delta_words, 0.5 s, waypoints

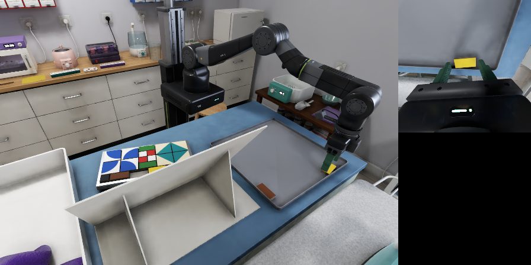R 447 500 528, 0 100 0, 76 0 65, 67. Base. Camera 541, 0 58 81, 100 -1 0

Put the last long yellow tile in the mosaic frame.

R down 15 away 1 B500500500
